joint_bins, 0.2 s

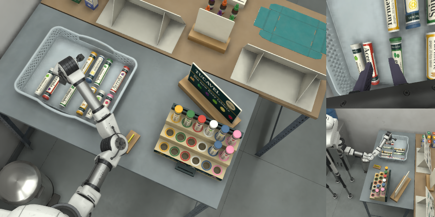R joints 18 72 -59 79 -114 97 62, 852 216 957, 16 26 -95, -16 -94 -29, 35. Torso joints 646. Base. Camera 193 -250 2494, 37 1 -93, 20 -98 7

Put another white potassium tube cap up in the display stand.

97 142 125 83 132 126 126 81 128 128 128 128
